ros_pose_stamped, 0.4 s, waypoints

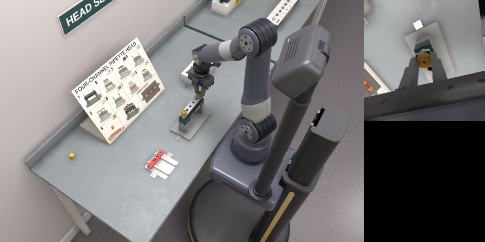R 374 -104 148, 0 0 -100, -99 13 0, 24. Base. Camera -111 793 1262, 33 -51 -79, -84 -55 1
pose: {position: {x: 0.3738, y: -0.1035, z: 0.1480}, orientation: {x: 0.661, y: -0.750, z: 0.001, w: 0.001}}
gripper: {position: 0.0238}
base: {forward: 0.0000, left: 0.0000, turn_left: 0.000}

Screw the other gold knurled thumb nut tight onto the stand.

pose: {position: {x: 0.3741, y: -0.1032, z: 0.1477}, orientation: {x: 0.487, y: -0.874, z: 0.005, w: 0.002}}
gripper: {position: 0.0000}
